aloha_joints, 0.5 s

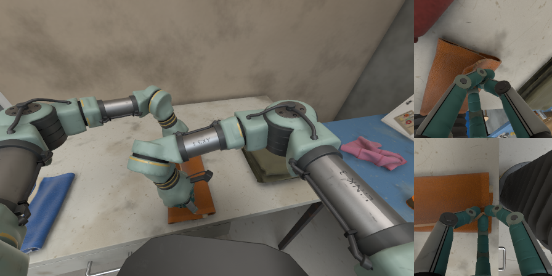R joints 90 -10 -100 100 -132 118 85, 358 90 854, 10 -24 -96, -96 23 -16, 3, tips 0 -14 148, 13 4 148, -2 1 139. L joints 88 35 -96 86 -104 78 10, 572 138 851, 6 -31 -95, 96 -26 14, 15, tips 0 -12 140, 2 14 141, 18 -11 136. Torso joints 309. Base. Head 6 42. Camera 110 11 1351, 74 8 -67, 10 -99 0
[1.529, 0.615, -1.682, 1.495, -1.818, 1.362, 0.168, 0.10, 0.000, -0.012, 0.140, 0.002, 0.014, 0.141, 0.018, -0.011, 0.136, 1.576, -0.181, -1.738, 1.740, -2.306, 2.059, 1.485, 0.02, 0.000, -0.014, 0.148, 0.013, 0.004, 0.148, -0.002, 0.001, 0.139, 0.309, 0.000, 0.000, 0.000, 0.104, 0.733]

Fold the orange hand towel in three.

[1.450, 0.707, -1.654, 1.543, -1.812, 1.263, 0.142, 0.29, 0.000, -0.024, 0.129, -0.027, 0.016, 0.118, 0.025, 0.014, 0.119, 1.538, -0.318, -1.818, 1.604, -2.338, 2.069, 1.515, 0.02, 0.000, -0.010, 0.146, 0.009, 0.005, 0.147, 0.007, -0.004, 0.132, 0.309, 0.000, 0.000, 0.000, 0.104, 0.733]
